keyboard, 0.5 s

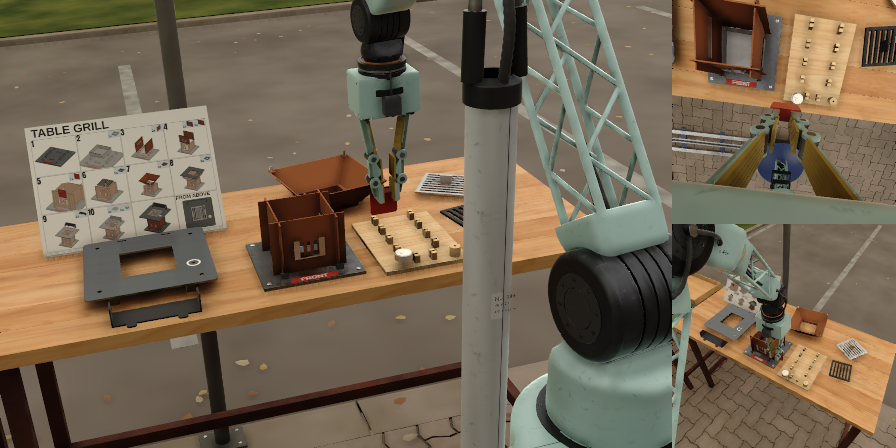R 67 656 1562, 1 100 2, 96 -2 27, 19. Camera 852, -2 42 91, 100 5 0

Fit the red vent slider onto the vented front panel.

> a106 r10 s17 k1 x19
